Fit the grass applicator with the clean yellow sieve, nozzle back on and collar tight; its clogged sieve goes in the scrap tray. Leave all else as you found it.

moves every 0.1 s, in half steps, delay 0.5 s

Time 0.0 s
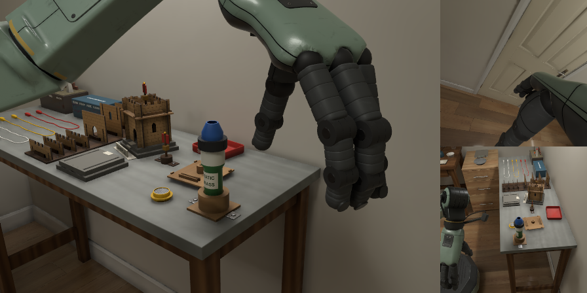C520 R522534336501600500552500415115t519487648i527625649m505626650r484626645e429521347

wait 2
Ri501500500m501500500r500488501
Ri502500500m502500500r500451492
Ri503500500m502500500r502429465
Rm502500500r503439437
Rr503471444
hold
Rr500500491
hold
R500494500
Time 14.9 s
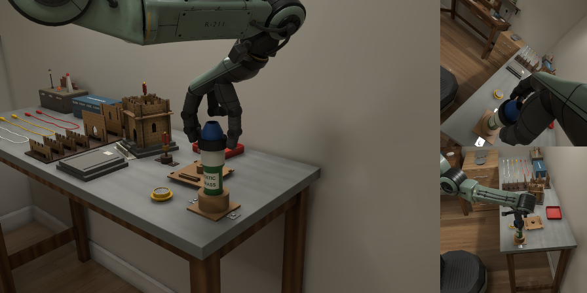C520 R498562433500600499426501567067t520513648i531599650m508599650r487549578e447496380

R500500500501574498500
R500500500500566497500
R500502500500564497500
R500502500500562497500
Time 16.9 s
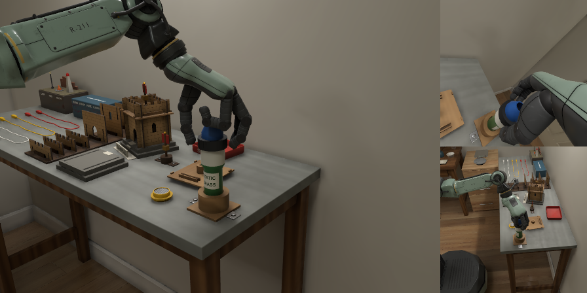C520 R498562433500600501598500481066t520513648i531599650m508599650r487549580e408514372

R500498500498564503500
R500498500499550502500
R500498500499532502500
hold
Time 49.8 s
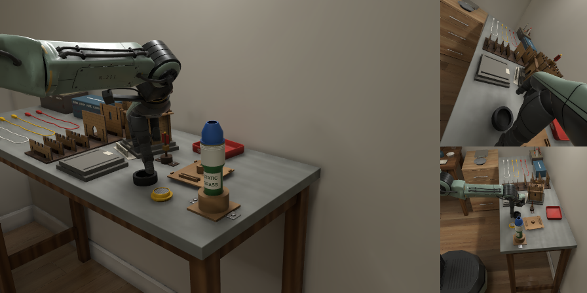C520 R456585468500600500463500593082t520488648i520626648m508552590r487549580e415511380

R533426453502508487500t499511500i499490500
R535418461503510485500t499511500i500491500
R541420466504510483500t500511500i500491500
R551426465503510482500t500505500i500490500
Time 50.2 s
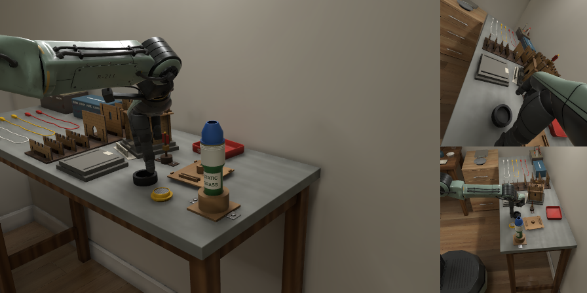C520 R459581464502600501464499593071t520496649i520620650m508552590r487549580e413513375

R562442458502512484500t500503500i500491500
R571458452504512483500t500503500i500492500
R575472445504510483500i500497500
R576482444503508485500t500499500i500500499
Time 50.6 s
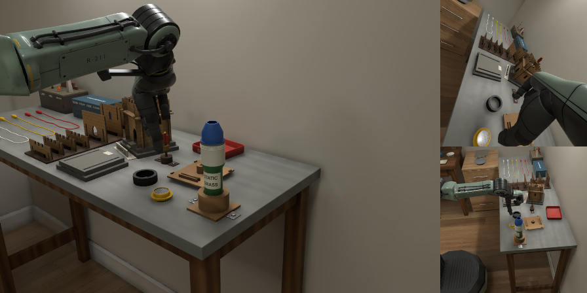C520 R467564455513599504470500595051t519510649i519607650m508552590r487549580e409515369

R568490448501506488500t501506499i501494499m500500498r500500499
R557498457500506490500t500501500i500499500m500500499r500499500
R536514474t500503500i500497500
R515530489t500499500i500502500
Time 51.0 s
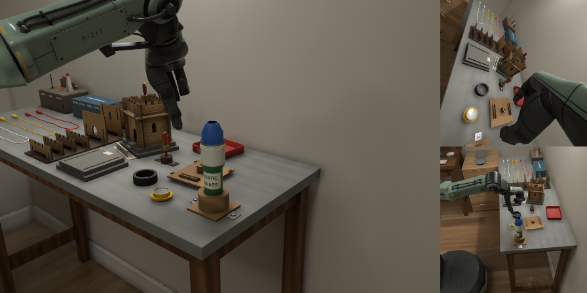C520 R482553445526596506478500598040t519515649i519596650m508552590r487549580e409515365

R502536497
R500532500r500501500
R498518499
hold
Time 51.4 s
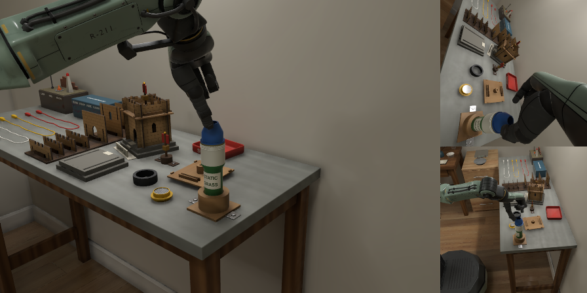C520 R496551434533594506483500599036t520518648i520593650m508552589r487548580e412515364

R500500500
hold
Rt500502500i500499500
Rt500505500i500495500
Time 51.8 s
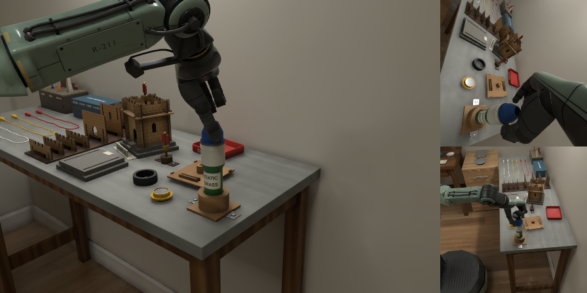C520 R497558433534594506483500599037t520518648i520595650m508552589r487548580e411515363

hold
Rt500504500i500495500
Rt500503500i500496500
Rt500503500i500496500
Rt500503500i500496500
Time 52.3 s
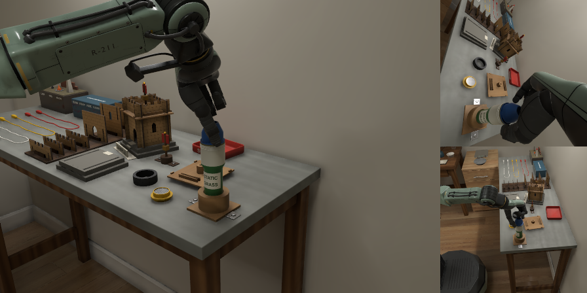C520 R497559433534594506483500599036t520518648i520594650m508552589r487549580e411515363

Rt500504500i500496500
Ri500496500
Rt500504500i500496500
Rt500501500i500498500
Rt500506499i501494499m500500498r500500498
Rt501511498i502489498m500500496r500500496
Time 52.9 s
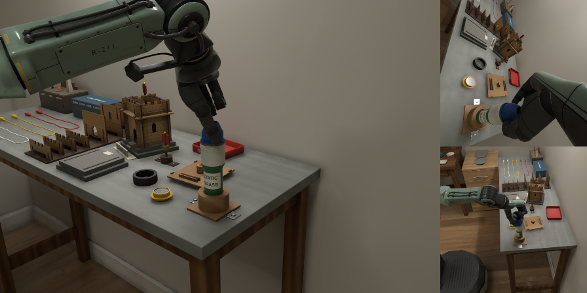C520 R497559433534594506483500599024t520526649i520585650m508552589r487549580e411515363

Rt501512497i502488497
R500498500t501513497i502487497m500500496r500500496
R500488500i501487497m500500496r500500497
R500476503m500500496r500500497
R507468515500504500500t501513498m500500496r500501497
R516470529500510500500
R529486550500518500500m500500496r500501497
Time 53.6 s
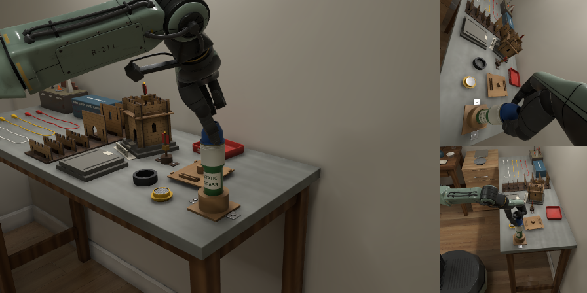C520 R497559433534594506483500599021t520528648i521583650m508552585r487549576e411515363

R539504566500526500500
R536528567500532500500m500501497r500501497
R530548558501534498500
R524560549501534498500
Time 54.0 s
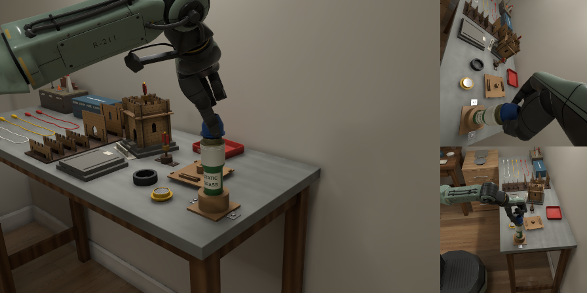C520 R498553435534594505485500599021t520528648i520583650m508552580r487549572e414514365

R520566541501536498500m500501499r500501499
R517570534502536497500
R515576530502534497500
R512576528501530498500
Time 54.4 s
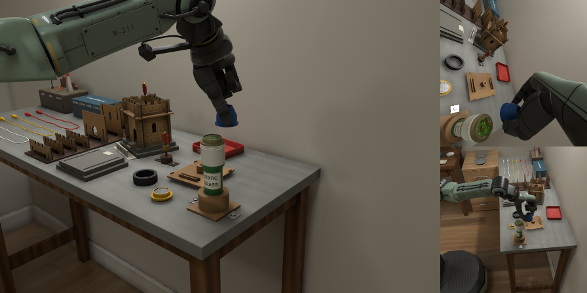C520 R506557448533594497506501600021t520528649i520583650m508553577r487550569e419511373

R508576523500528497500
R507572517500524497500
R504568512501516498500
R503560507501510498500
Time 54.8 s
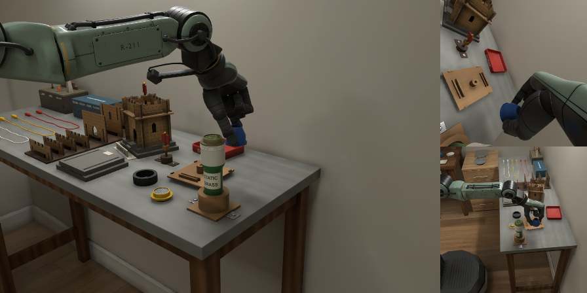C520 R510569456532594489530501595022t520528649i520583650m508554576r487551568e421510378

R502544501501504498500
R498524499
R498510499
hold
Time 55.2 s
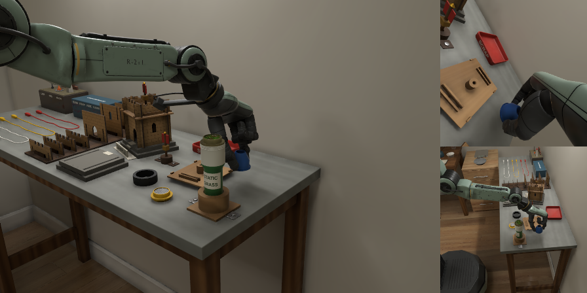C520 R513588461529594482551501586022t520528649i520583650m508554575r487552568e426504388

hold
hold
Rt500507499i501493499
Rt500501500i500499500
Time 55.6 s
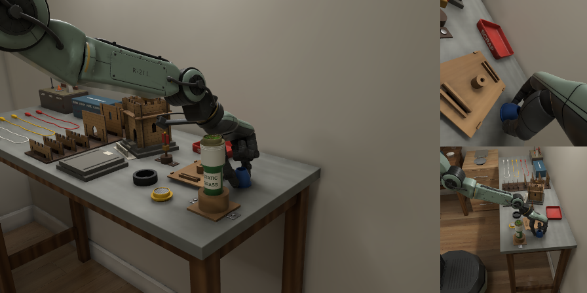C520 R513596462529594481553500585022t520528649i520583650m508554575r487552568e429502391

Rt500499500i500501500
hold
Rt500499500i500501500
Rt500499500
Rt500495500i500504500
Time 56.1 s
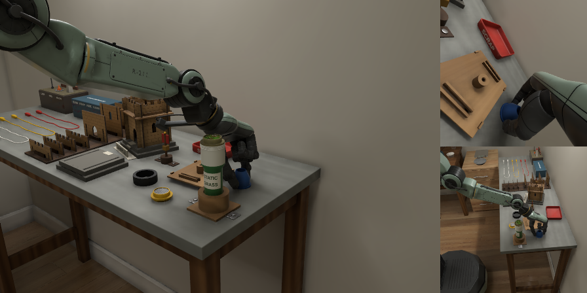C520 R513596462529594482553500585024t520526649i520585650m508554575r487552568e429502391

Rt500493500i500507500m500499506r500498505
Rt500495500m500498509r500497508
Rm500499510r500497508
Rm500500507r500499506
Rm500500505r500500504
R500492500r500500503
R500474500m499500502
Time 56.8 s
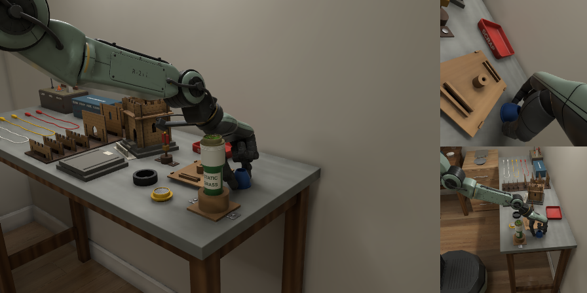C520 R513596462529594482553500585032t519521649i520590650m508553578r487550570e429502391

R500454497500496500500
R497434493500490500500
R496426488500484500500
R495420482500476500500
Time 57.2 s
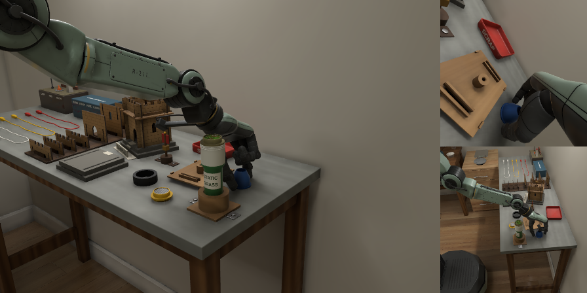C520 R513596462529594482553500585034t519520649i520592650m508553587r487548578e429502391

R493416475500470500500
R491420471500466500500
R489428468499466502500
R485434462499466502500
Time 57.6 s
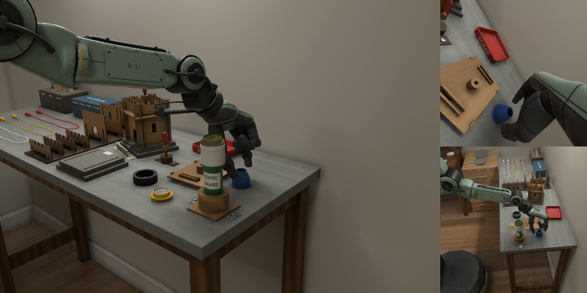C520 R512584461530594483549500587034t519520649i520592650m507553589r487548579e423507384

R481440457499466502500
R474450447499466502500
R468458438499466502500
R461484434499470502500
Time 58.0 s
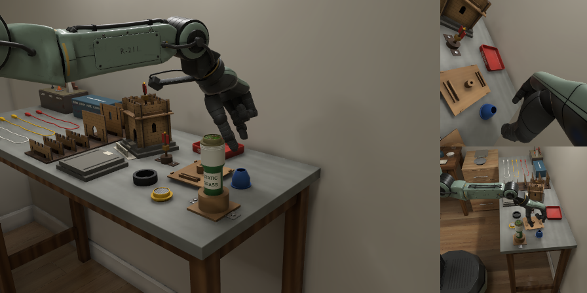C520 R510566456534594491527499596034t519520649i520592650m507553589r487548579e420510376

R460508435499474502500
R470524452498482503500
R484532471498490503500
R492536487
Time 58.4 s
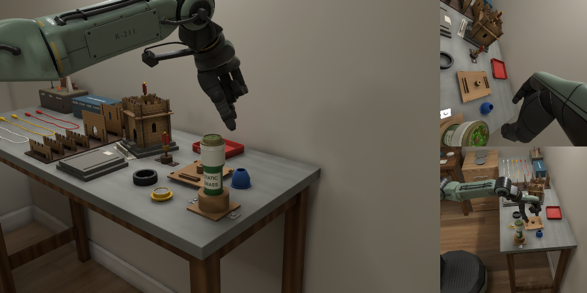C520 R505554446535593500501499600034t519520649i520592650m507553589r487548579e417513369

R500530497
R500516500
R500504500
hold
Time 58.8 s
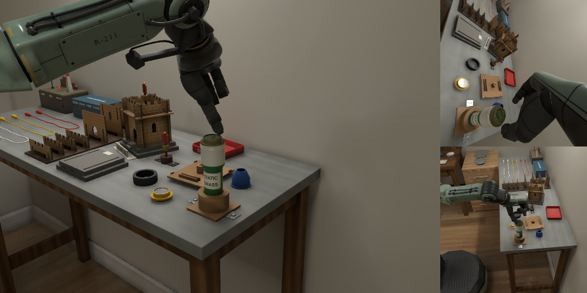C520 R498554435535594506485499599034t519520649i520592650m507553589r487548579e412515364

hold
Rt500504500i500497500
Rt500505500i500495500
Rt500505500
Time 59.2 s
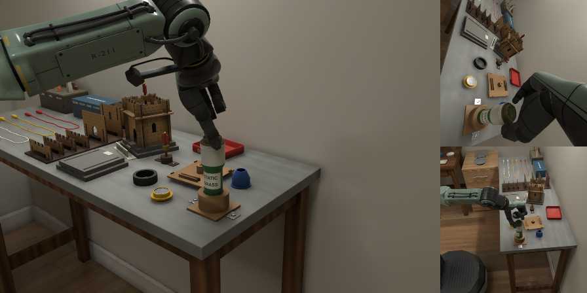C520 R497560433534594506483500599034t519520649i520592650m507553589r487548579e411515363

Rt500504500i500495500
Rt500504500i500495500
Rt500504500i500495500
Rt500504500i500495500
Rt500501499i500497499
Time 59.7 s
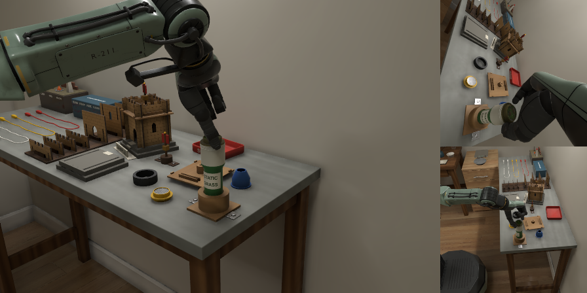C520 R497560433534594506483500599030t519522649i520590650m507553589r487548579e411515363

Rt500505499i500494499m500500498r500500498
Ri500494499m501500496r500500496
R500494500t501506499i501494499
R500484500t501507499i501493499m500500496r500500496
R497478515t501508499i501492499m500500496r500500497
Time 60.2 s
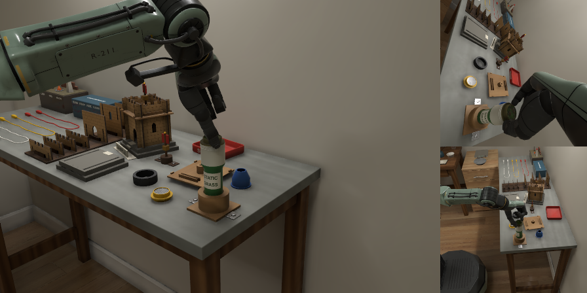C520 R497560433534594506483500599023t519527649i520585650m507552589r487548579e411515363

R488482538t500505499i500495499m500500496r500500497
R481488565500498500500t500503499i500497499m500500496r500501497
R478490587501496498500
R479492600r500502499
